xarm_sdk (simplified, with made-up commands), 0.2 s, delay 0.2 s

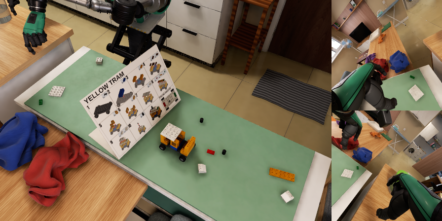R 499 -247 335, 0 0 -100, 100 2 0, 47, tips 15 4 124, 15 89 125, 6 43 74, -10 40 66, -21 39 59. L 621 -12 305, -1 2 -100, -96 -28 1, 47, tips 15 -4 124, 15 -89 124, 6 -43 75, -10 -40 66, -21 -39 60. Base. Camera 1107 917 1017, -52 -33 -78, -54 84 0
right.set_servo_cartesian([499.4, -247.4, 335.2, -179.9, -0.2, 91.0])
right.set_gripper_position(415)
right.move_thumb(15.3, 4.4, 124.3)
right.move_index(15.4, 89.4, 125.4)
right.move_middle(6.2, 43.2, 73.8)
right.move_ring(-10.3, 40.3, 66.1)
right.move_little(-21.1, 39.3, 59.2)
left.set_servo_cartesian([621.1, -12.3, 304.6, 179.6, 1.1, -73.9])
left.set_gripper_position(415)
left.move_thumb(15.4, -4.4, 123.5)
left.move_index(15.3, -89.1, 123.7)
left.move_middle(6.3, -43.3, 74.7)
left.move_ring(-9.5, -40.1, 66.0)
left.move_little(-21.5, -39.1, 60.0)
base.move(0.0, 0.0, 0.0)

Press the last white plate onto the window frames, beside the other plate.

right.set_servo_cartesian([499.6, -246.7, 334.6, -179.9, -0.2, 91.0])
right.move_thumb(15.5, 4.7, 124.4)
right.move_index(14.7, 89.7, 125.3)
right.move_middle(6.2, 43.3, 73.4)
right.move_ring(-10.3, 40.3, 66.0)
right.move_little(-20.7, 39.3, 59.4)
left.set_servo_cartesian([623.1, -30.1, 207.3, 179.7, 0.4, -71.5])
left.move_thumb(15.3, -4.9, 123.4)
left.move_middle(6.3, -43.3, 74.8)
left.move_little(-21.1, -38.3, 59.5)
base.move(-0.1, 0.1, 0.0)
